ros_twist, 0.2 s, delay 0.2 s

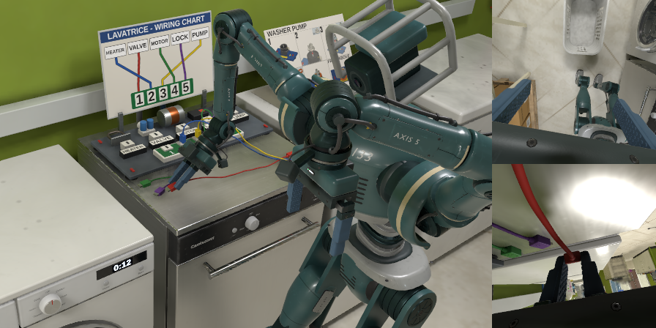R 305 -468 56, 74 12 -66, -16 99 0, 19. L 418 295 476, 0 0 -100, 0 -100 0, 110. Base. Camera 950 919 1081, -45 -72 -53, -87 49 8

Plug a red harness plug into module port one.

right_twist: {linear: {x: -0.035, y: -0.109, z: 0.200}, angular: {x: -0.11, y: 0.72, z: 0.00}}
right_gripper: {position: 0.000}
left_twist: {linear: {x: 0.000, y: 0.000, z: 0.000}, angular: {x: 0.00, y: 0.00, z: 0.00}}
left_gripper: {position: 0.110}
cmd_vel: {linear: {x: 0.000, y: 0.000}, angular: {z: 0.00}}
